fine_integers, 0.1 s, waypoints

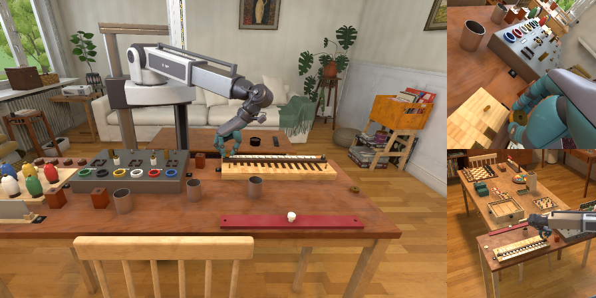R 628 214 70, 1 -1 -100, -24 -97 0, 18, tips 16 31 121, 24 61 123, 6 66 122, -8 28 65, -17 31 57. Base. Camera 1284 -45 426, -84 31 -44, 34 94 2
62819,21352,6953,31135,-3835,118,1764,1564,3101,12131,2423,6139,12258,634,6590,12243,-771,2802,6489,-1654,3063,5650,0,0,0

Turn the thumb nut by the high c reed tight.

62655,21315,6956,31165,-3755,-1,290,1565,3903,11881,2324,5743,12158,636,6193,12145,-791,2801,6415,-1615,3046,5778,-2,45,2
